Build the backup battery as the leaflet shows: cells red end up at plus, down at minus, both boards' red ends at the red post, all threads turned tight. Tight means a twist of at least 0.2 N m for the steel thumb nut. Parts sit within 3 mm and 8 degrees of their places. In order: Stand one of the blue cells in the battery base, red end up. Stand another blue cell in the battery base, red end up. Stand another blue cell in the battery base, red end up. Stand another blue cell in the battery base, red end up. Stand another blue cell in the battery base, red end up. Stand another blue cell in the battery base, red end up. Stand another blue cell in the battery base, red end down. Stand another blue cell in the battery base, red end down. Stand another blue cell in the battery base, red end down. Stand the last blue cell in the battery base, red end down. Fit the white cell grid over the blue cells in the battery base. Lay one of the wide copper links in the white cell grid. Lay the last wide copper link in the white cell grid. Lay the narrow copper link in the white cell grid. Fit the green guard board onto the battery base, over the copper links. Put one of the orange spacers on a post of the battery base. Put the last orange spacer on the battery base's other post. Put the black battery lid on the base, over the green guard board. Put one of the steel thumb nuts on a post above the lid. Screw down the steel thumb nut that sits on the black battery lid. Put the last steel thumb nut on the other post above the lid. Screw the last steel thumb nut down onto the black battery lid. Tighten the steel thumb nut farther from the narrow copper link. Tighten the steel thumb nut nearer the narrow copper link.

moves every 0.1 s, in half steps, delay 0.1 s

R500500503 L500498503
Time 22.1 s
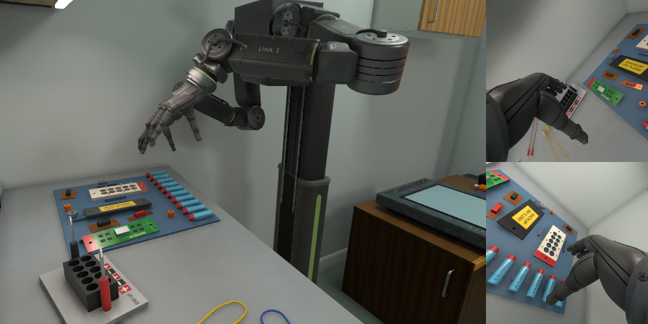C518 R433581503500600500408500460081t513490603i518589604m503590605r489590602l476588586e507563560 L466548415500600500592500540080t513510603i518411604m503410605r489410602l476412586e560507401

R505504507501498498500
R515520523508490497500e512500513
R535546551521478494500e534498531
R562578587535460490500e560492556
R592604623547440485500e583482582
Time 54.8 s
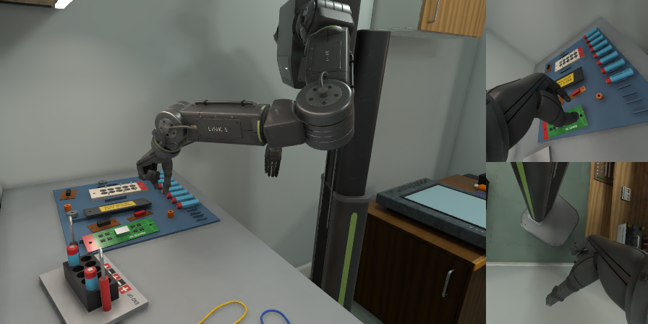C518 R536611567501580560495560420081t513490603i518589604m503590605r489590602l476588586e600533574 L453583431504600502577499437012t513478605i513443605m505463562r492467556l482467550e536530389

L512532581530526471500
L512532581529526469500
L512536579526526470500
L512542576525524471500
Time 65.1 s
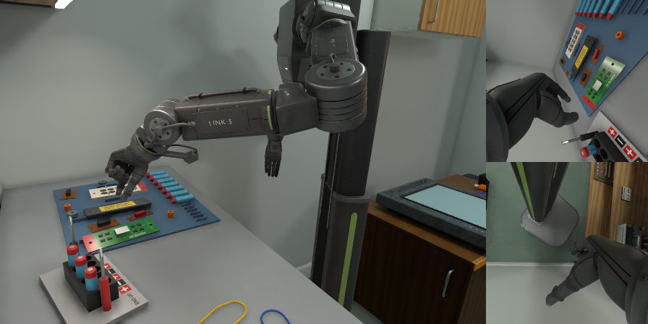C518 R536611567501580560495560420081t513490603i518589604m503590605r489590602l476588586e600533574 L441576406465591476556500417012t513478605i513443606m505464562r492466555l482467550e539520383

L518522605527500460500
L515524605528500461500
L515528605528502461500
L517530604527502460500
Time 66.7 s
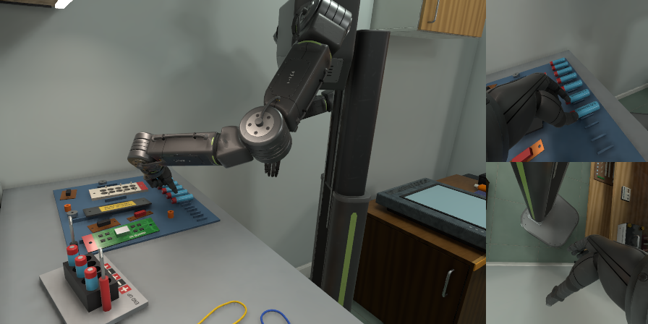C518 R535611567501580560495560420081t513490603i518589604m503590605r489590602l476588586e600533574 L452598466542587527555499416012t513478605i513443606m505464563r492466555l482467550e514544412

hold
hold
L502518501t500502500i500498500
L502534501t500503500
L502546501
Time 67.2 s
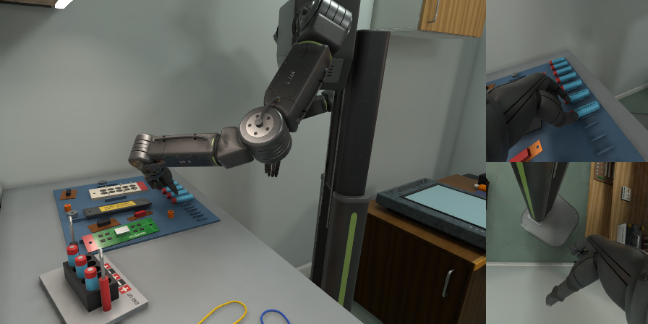C518 R535611567501580560495560420081t513490603i518589604m503590605r489590602l476588586e600533574 L453599466542587527555499416013t513478605i513443606m505464563r492466555l482467550e514545413

L501546498
L500532500
hold
hold
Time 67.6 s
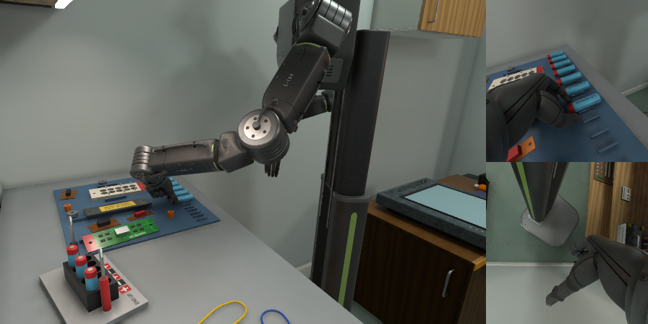C518 R535611567501580560495560420081t513490603i518589604m503590605r489590602l476588586e600533574 L453606466542587527555499416016t512481605i513441606m505463563r492466555l482467550e513547417

L502500501
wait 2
L503500500t500494500i500506500
L501502498
Lt500494500i500506500
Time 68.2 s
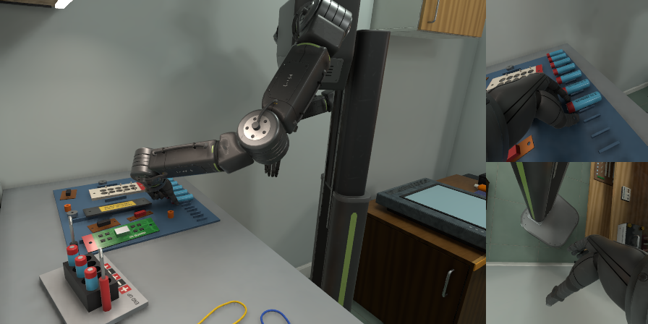C518 R535611567501580560495560420081t513490603i518589604m503590605r489590602l476588586e600533574 L453607466542587527555499416015t513480605i513442606m505464563r492466555l482467550e513547417

Lt500495500i500506500
Lt500495500i500506500
Lt500497499i500504499
L502500501t500493498i501509497m500500498r500500499l500500499
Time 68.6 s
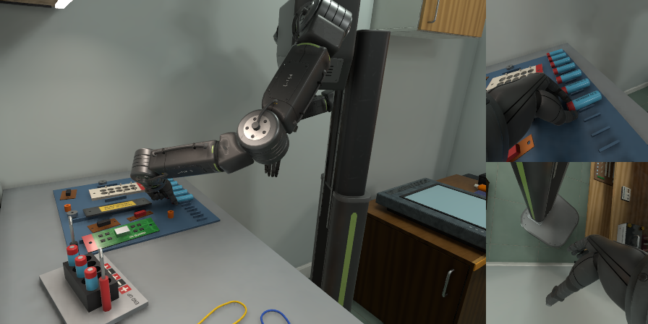C518 R535611567501580560495560420081t513490603i518589604m503590605r489590602l476588586e600533574 L453607466542587527555499417007t513475605i513447606m505464563r492466555l482467550e513547417

Lt501488496i502513495m500500497r500500497l501500498
Lt501487496i502513495
L502494501t501485495i502513495m500500497l501500498
L501474498r500500498l500500498
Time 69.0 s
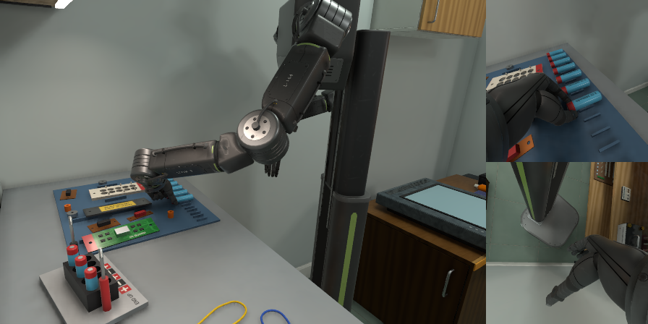C518 R535611567501580560495560420081t513490603i518589604m503590605r489590602l476588586e600533574 L453607466542587527555499416006t513475605i513449605m505463560r492466553l482467548e513547417

L499448492499500504500t501488497i502511497m500500497r500500498
L498424472492500512500t501492498i501508498r500500498l500500498e516472445
L495412451487502521500t501493498m500500497r500500498
L495414430482504530500t501491498i501509497r500499498l500499498
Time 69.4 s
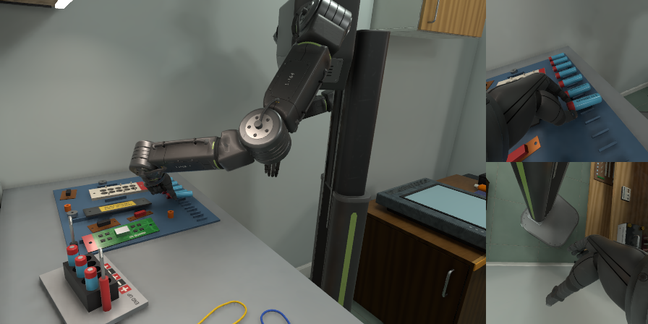C518 R535611567501580560495560420081t513490603i518589604m503590605r489590602l476588586e600533574 L452601464540588526555500417006t512474604i513449606m505463557r492466551l482467546e514545413

L492422417479506534500t502490497i502511496m500500498
L491430408476506537500t502488497i502512496m500500498r500499498l500499498
L490434407475506539500t502486496i502512496m500500498
L488436406475506542500t501485496i502513496
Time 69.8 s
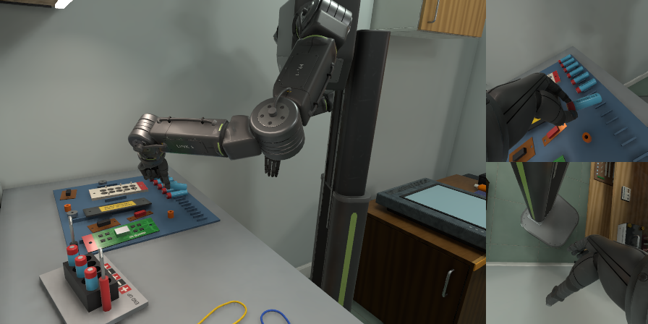C518 R535611567501580560495560420081t513490603i518589604m503590605r489590602l476588586e600533574 L450589452524596514553500415006t513475605i513449605m505463555r492466549l482466544e519538401

L488438406475506542500m500499498r499499499l500499499
L491438406475506542500i502514495
L490438407476504540500
L490440407476504540500t502491497i502511496r500499499
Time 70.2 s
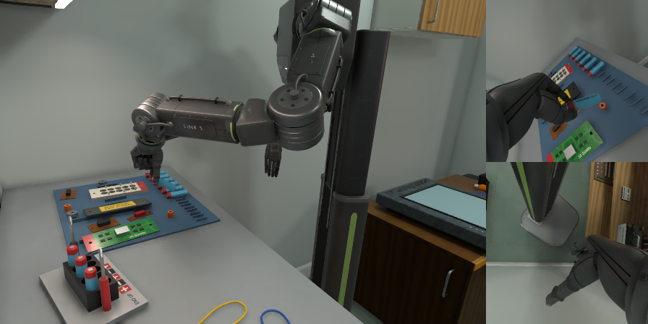C518 R535611567501580560495560420081t513490603i518589604m503590605r489590602l476588586e600533574 L448579436501600500551499414006t512474605i513449606m505462553r491465547l482465543e527530391

L488442406478506541500t501494498i501507498m500500501r500499500
L488448406476506543500t501493498m500501502r500500501l501501501
L488452406476506543500i501506498r500501502
L490460407476504543500m500501502l500501502
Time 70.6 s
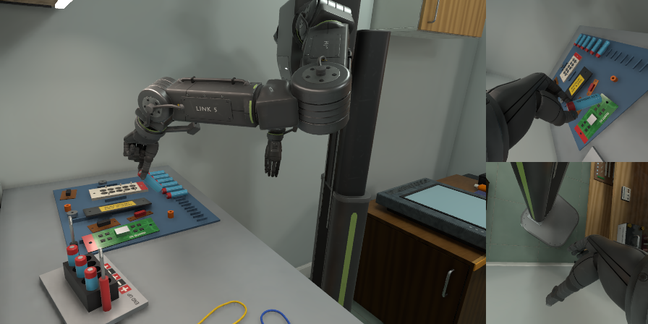C518 R536611567501580560495560420081t513490603i518589604m503590605r489590602l476588586e600533574 L446571422481598489549500413007t512475605i513449606m505462553r491464547l482465543e534520384

L490468404476504543500
L488476406476504543500
L488482406476506543500t501492498i501507498
L488490406476506543500
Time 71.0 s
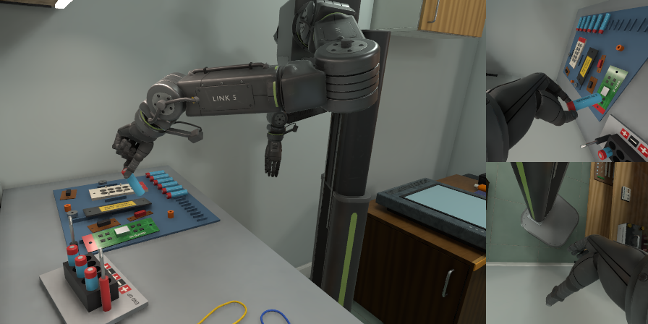C518 R536611567501580560495560420081t513490603i518589604m503590605r489590602l476588586e600533574 L443564406458588478547500411006t512475605i513449605m505463555r491465549l482466545e542511379

L488496406476504543500l501500500
L487502405478504544500
L488510403479502543500
L490534410480502538500t501490498i501509498
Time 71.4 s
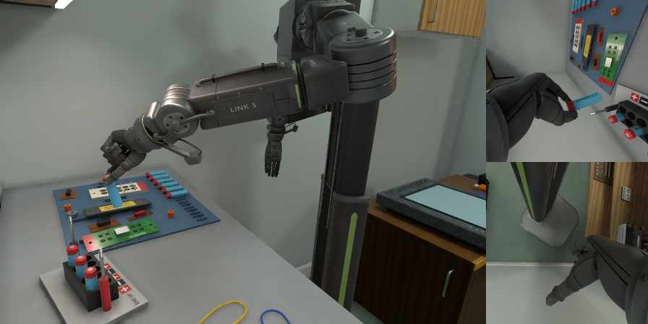C518 R536611567501580560495560420081t513490603i518589604m503590605r489590602l476588586e600533574 L440562389436570469543500410006t512475605i513449605m505463555r491465549l482466545e547509378

L493560425483502533500t501489497i501510497m500499499r500499499l500500499
L496576452488502524500t501488497i502512497e495610561
L497576479t501487496i502513495m500499498l500499499
L498552496t501486496i502514495r500499499l500499499
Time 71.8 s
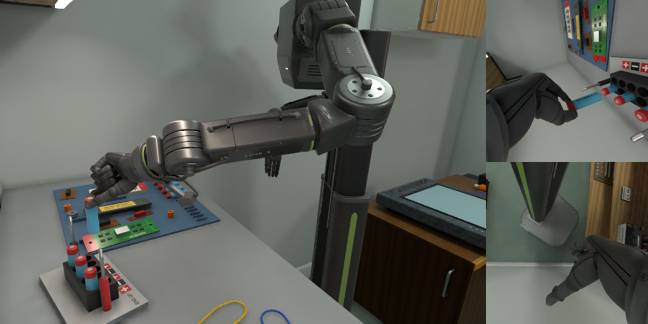C518 R536611567501580560495560420081t513490603i518589604m503590605r489590602l476588586e600533574 L438569375423553464542500409006t513474605i513448606m505463554r492464548l482466544e550528387

Li502514495
L500510503t501488496i502512496
L500502503t501492498i501508498
Lt501493498i501506498m500500501r500501500
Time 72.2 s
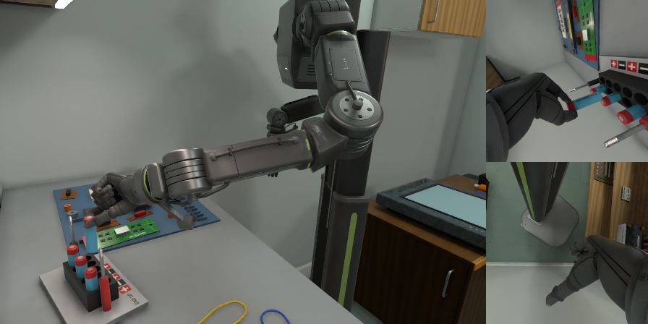C518 R536611567501580560495560420081t513490603i518589604m503590605r489590602l476588586e599533574 L438575374422551464542500409006t512474605i513449606m505462553r492464547l482465543e548533391

Lm500501502r500501501l501501501
Li501507498
Lr500500502
L500496503
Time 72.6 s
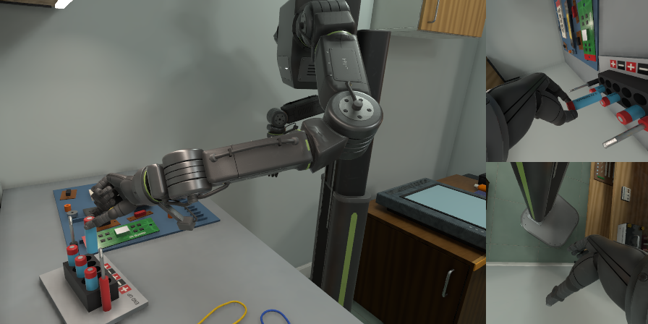C518 R536611567501580560495560420081t513490603i518589604m503590605r489590602l476588586e600533574 L438576374422551464542500409006t513474605i513448606m505463554r492465548l482465544e548533391

hold
hold
hold
L500504506
L500512506501500498500
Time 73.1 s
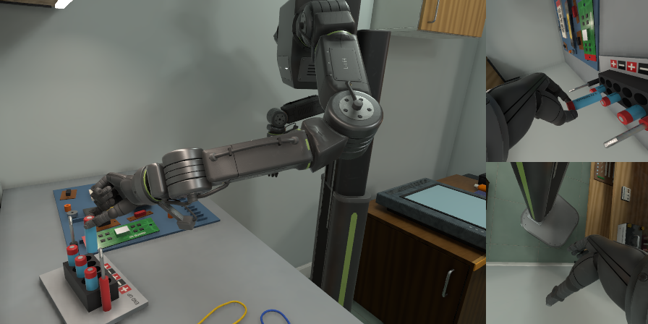C518 R536611567501580560495560420081t513490603i518589604m503590605r489590602l476588586e600533574 L438575374422551464542500409006t513474604i513448606m505463555r492464550l482466544e548533391

L502530504
L500542503
L500544503
L500536503
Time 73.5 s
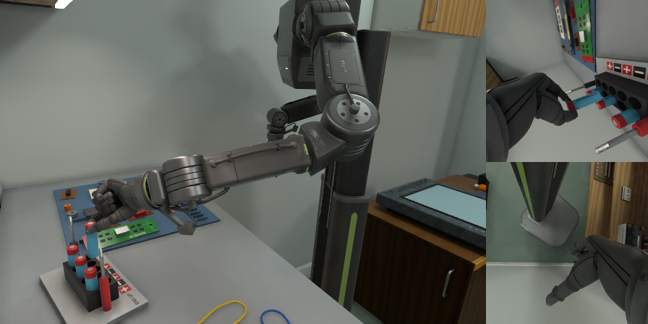C518 R536611567501580560495560420081t513490603i518589604m503590605r489590602l476588586e600533574 L438578374422551464542500409006t513474604i513448606m505463555r492464550l482466544e547536392

L500526503
L500520503
L502516501
L502512501
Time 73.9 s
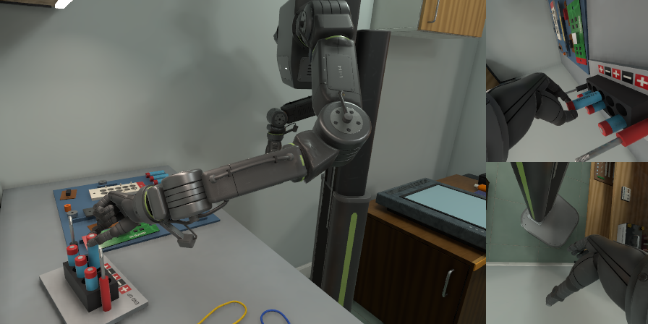C518 R536611567501580560495560420081t513490603i518589604m503590605r489590602l476588586e600533574 L438585374422552464542500409006t513474604i513448606m505463555r492464550l482466544e545539395

L500508503
hold
L500500503
hold
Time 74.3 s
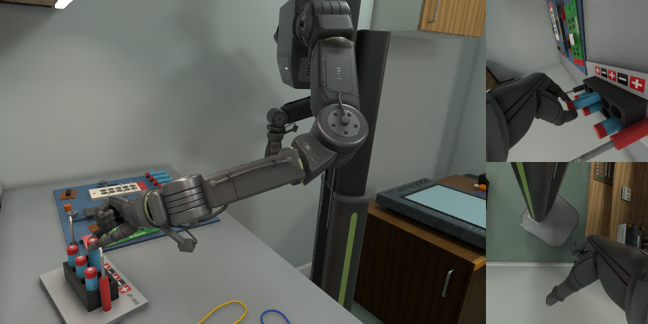C518 R536611567501580560495560420081t513490603i518589604m503590605r489590602l476588586e600533574 L438587374422552464542500409006t513474604i513448606m505463555r492464550l482466544e545540396

hold
hold
L500514503t500495499i501506499m500500501l500500501
L500528503t500498500i500502500m500500501l500500501
L500534503t500501500i500499500m500500499l500500499
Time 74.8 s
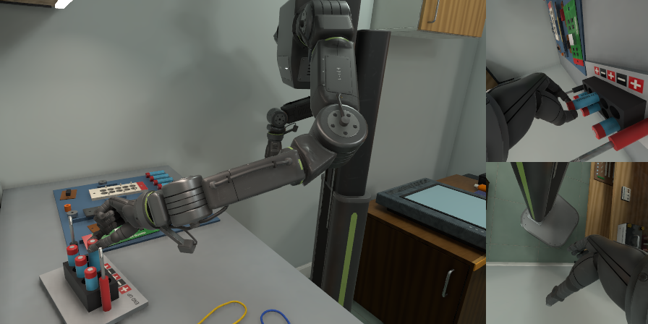C518 R536611567501580560495560420081t513490603i518589604m503590605r489590602l476588586e600533574 L438588374422552464542500409006t513475605i513448606m505463555r492464550l482466545e544540397

L500530503t500501500m500500499l500500499
L500520503t500502500i500498500
L502506501t500502500i500497500
L502478501t500504500i499496500
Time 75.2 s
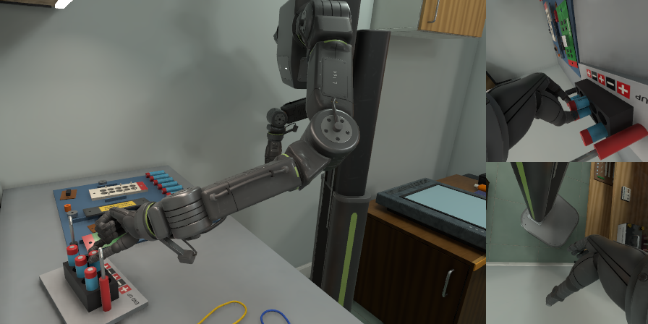C518 R536611567501580560495560420081t513490603i518589604m503590605r489590602l476588586e600533574 L438592374422551464542500409009t513476605i513446606m505463555r492464550l482466544e542543399

L502450501t500503500m500500501l500500501e522470469
L500422506500500497500t500501500m500500504r500500502l500501503e530452452
L503408515502500494500e532434441
L503414542507498482500i500500499m500500504r500502503l500500503e526414433
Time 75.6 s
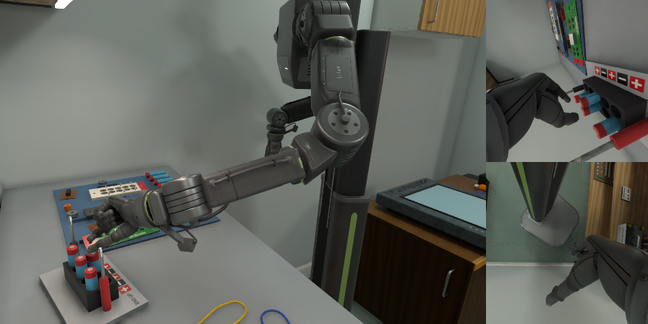C518 R536611567501580560495560420081t513490603i518589604m503590605r489590602l476588586e600533574 L438585374423552464542499409014t512479605i512442606m505463557r492464551l482466546e545539396

L504432572513498472500m500499503r500502503l500500502e509394428
L506456597518498463500m500500502
L507476609521496460500m500500502r500500502l500500501
L510490611524496457500m500500502l500500501
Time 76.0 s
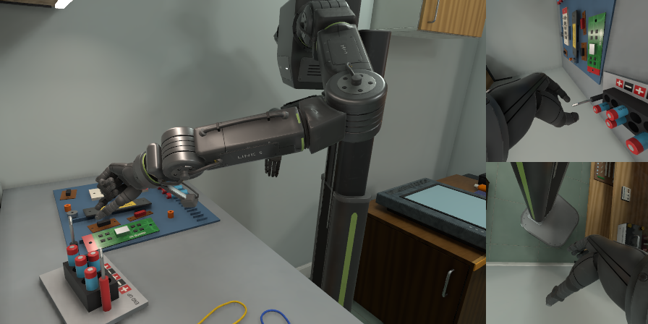C518 R536611567501580560495560420081t513490603i518589604m503590605r489590602l476588586e600533574 L438575383430563466543499410013t513479605i512442605m505463560r492466554l482467548e547524385

L510498608522496456500r500500501
L510502608523496454500r500500501
L507504609522494456500m500500501l501500501
L507508609522494456500
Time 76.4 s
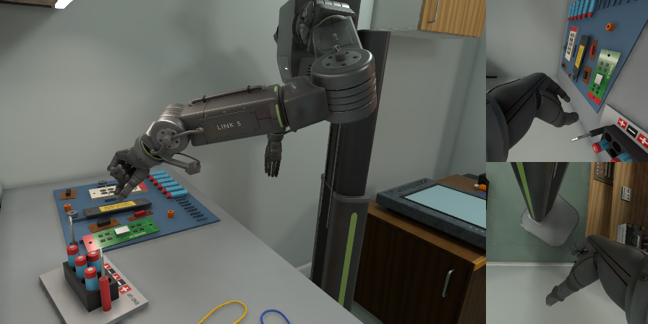C518 R536611567501580560495560420081t513490603i518589604m503590605r489590602l476588586e600533574 L441575403451583475545500411013t513479605i512442605m505463562r492466555l481467549e541516381

L506514610522494456500
L506518610524496457500
L506522610524496457500
L507524609524496457500
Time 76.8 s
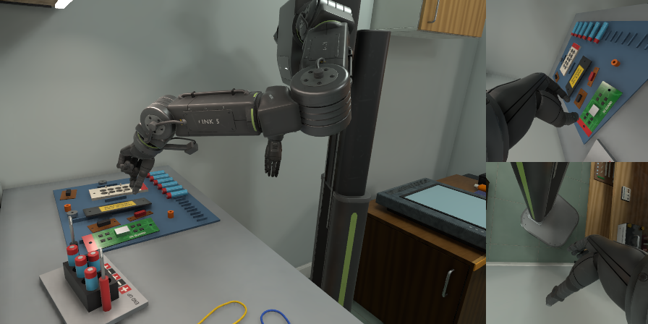C518 R536611567501580560495560420081t513490603i518589604m503590605r489590602l476588586e600533574 L442578418470594483548499412013t513479605i512442605m506463562r492466555l482467550e534522385

L509526610524496457500
L507528609524494457500
L507530609525494458500
L507530609525494458500
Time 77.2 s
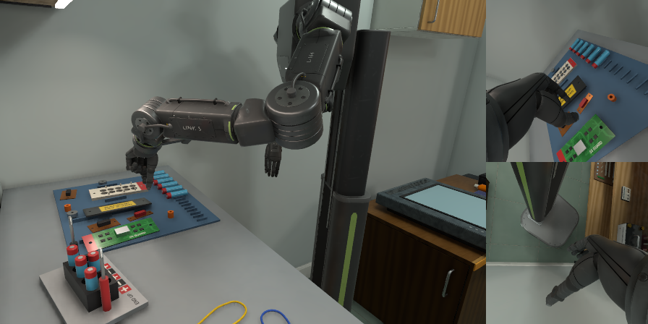C518 R536611567501580560495560420081t513490603i518589604m503590605r489590602l476588586e600533574 L444583438497600497551499414013t513479605i512442605m506463562r492466555l482467550e525530392

L507532609525496458500
L507530609525496458500
L508532607525494458500
L508536607527494460500
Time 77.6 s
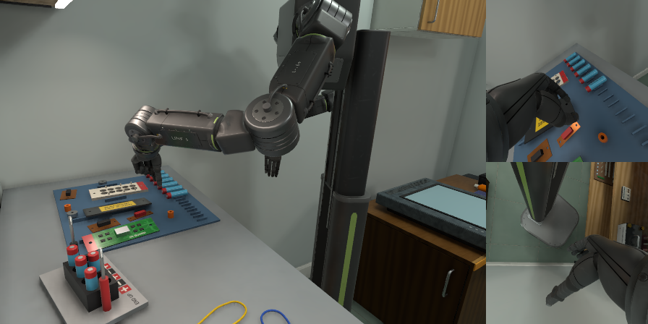C518 R535611567501580560495560420081t513490603i518589604m503590605r489590602l476588586e600533574 L445588456520597512553499415013t513479605i512442605m506463562r492466555l482467550e516537402

L509542603525494461500
L508548583520496470500
L506548558514498480500
L504538532506498490500
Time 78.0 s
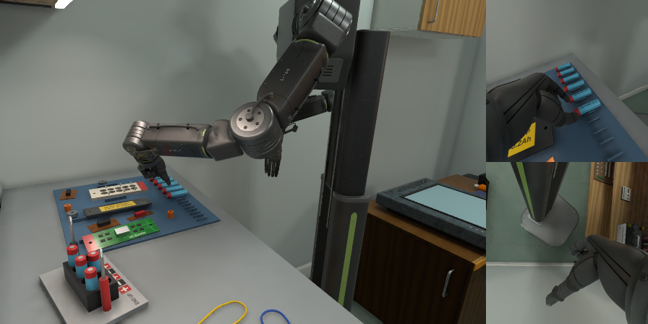C518 R535611567501580560495560420081t513490603i518589604m503590605r489590602l476588586e600533574 L447595472539588525555499417013t513479605i512442605m506463562r492466555l482467550e509543414

L504520514504498495500
hold
hold
hold
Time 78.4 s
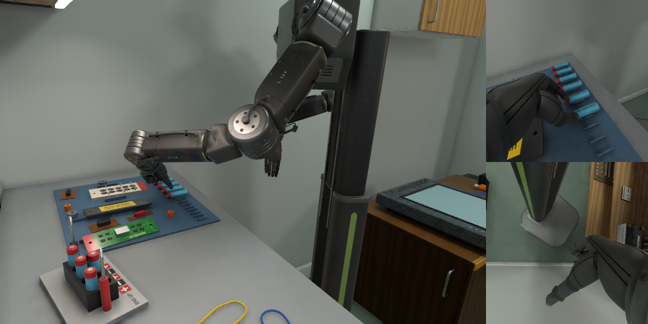C518 R535611567501580560495560420081t513490603i518589604m503590605r489590602l476588586e600533574 L447598474542586528556500417013t513479605i512442605m506463562r492466555l482467550e508545419

hold
hold
L501500498
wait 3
L501518498t500502500i500498500
L501534498
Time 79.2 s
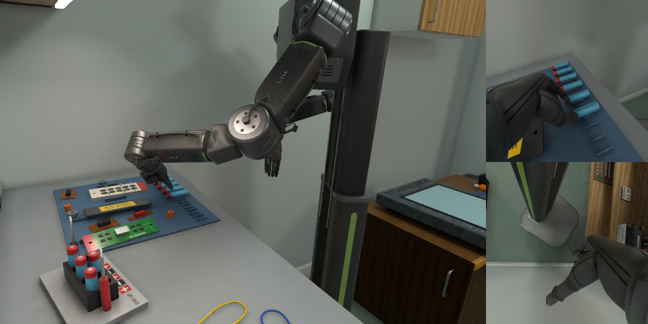C518 R535611567501580560495560420081t513490603i518589604m503590605r489590602l476588586e600533574 L447599474542587528556500417013t513479605i512442605m506463562r492466555l482467550e508545419

L503546500
L503546500
L503534500
hold
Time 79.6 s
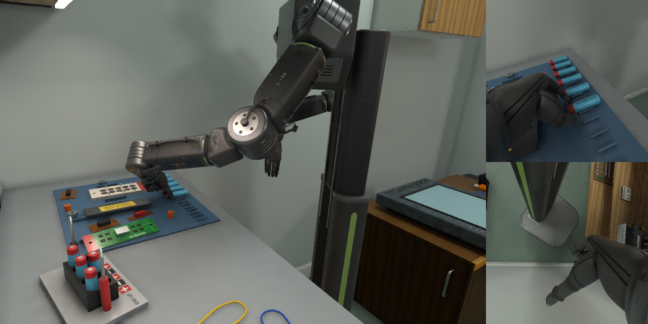C518 R535611567501580560495560420081t513490603i518589604m503590605r489590602l476588586e600533574 L447605474542586528556500417016t512481605i512440605m506463562r492466555l482467550e508546422

hold
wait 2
L500500500t500495500i500502500
Lt500493500i500505500
hold
